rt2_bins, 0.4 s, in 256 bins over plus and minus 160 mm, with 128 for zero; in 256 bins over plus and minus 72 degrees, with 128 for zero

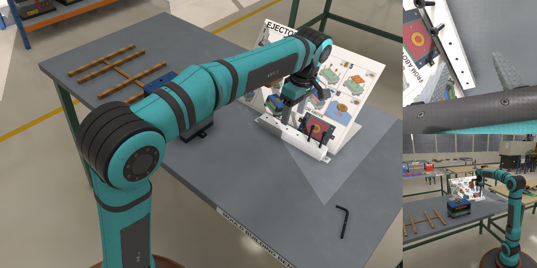R 658 119 135, 0 0 -100, -98 -18 0, 66. Base. Camera 25 -404 793, 38 62 -69, 86 -51 1

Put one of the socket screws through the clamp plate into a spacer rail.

0 162 85 120 128 128 133 102 128 128 128
